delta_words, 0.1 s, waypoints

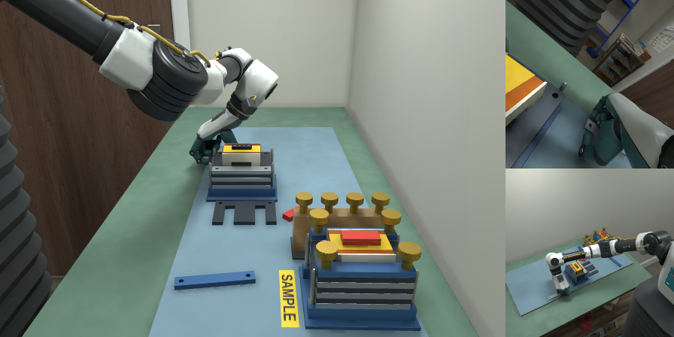R -93 390 878, 0 100 0, -100 0 2, 16, tips 17 25 107, 17 68 107, 6 44 74, -10 40 66, -22 39 60. Base. Camera 398, -1 41 91, 100 1 0

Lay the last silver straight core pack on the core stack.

R right 0 tipaway 0 close 7t501505500i501495500m500500500r500500500l500500500 B501500500
